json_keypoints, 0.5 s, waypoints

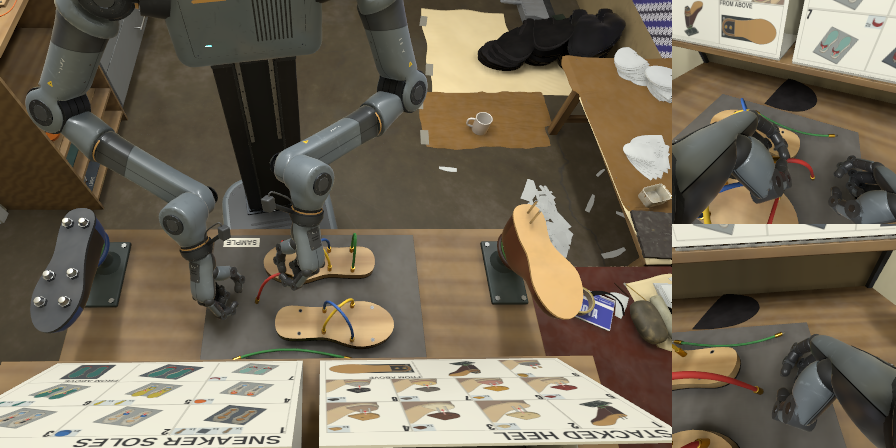R 489 -112 41, 12 57 -81, 83 -51 -24, 7, tips 18 30 108, 25 63 109, 6 44 75, -13 40 67. L 489 -10 122, 5 -59 -81, -87 -43 26, 0, tips 16 -38 107, 24 -50 109, 6 -45 64, -14 -43 57. Base. Camera 866 6 998, -47 12 -87, 19 98 3
{"right": {"points": [475.1, -181.1, 138.5, 478.1, -105.4, 44.5, 500.5, -119.1, 38.0], "thumb": [17.5, 29.8, 107.7], "index": [25.4, 62.7, 109.1], "middle": [5.6, 43.9, 75.1], "ring": [-13.1, 40.5, 66.9]}, "left": {"points": [483.1, 60.8, 218.4, 480.6, -14.1, 124.1, 498.0, -5.5, 119.0], "thumb": [16.0, -38.3, 107.4], "index": [24.2, -50.2, 109.4], "middle": [5.6, -44.8, 63.7], "ring": [-13.6, -43.1, 56.6]}, "base": [0.0, 0.0, 0.000]}

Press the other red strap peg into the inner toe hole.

{"right": {"points": [479.0, -128.1, 136.4, 486.4, -64.7, 33.8, 509.1, -79.5, 30.0], "thumb": [17.6, 29.4, 108.2], "index": [25.5, 62.6, 109.3], "middle": [5.6, 43.9, 75.2], "ring": [-13.3, 40.8, 66.1]}, "left": {"points": [483.4, 61.1, 218.3, 480.9, -13.8, 124.1, 498.2, -5.2, 118.9], "thumb": [19.2, -51.3, 99.8], "index": [23.2, -37.4, 99.9], "middle": [5.6, -44.8, 63.6], "ring": [-13.5, -43.2, 56.7]}, "base": [0.1, 0.0, 0.000]}
